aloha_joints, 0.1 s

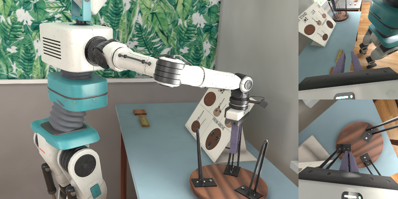R joints 22 88 -34 80 -89 78 63, 360 -616 126, 0 0 -100, -95 -31 0, 4. L joints 80 73 -75 106 130 -78 111, 386 205 288, -13 -70 -71, -98 18 0, 24. Torso joints 392. Base. Camera -637 -1308 666, 61 74 -29, 77 -63 3
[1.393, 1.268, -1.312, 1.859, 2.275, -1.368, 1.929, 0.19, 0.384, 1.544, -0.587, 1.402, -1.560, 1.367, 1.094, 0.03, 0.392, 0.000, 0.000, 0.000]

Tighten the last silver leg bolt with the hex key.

[1.393, 1.267, -1.312, 1.858, 2.275, -1.368, 1.930, 0.19, 0.380, 1.543, -0.585, 1.402, -1.560, 1.364, 1.574, 0.00, 0.392, 0.000, 0.000, 0.000]
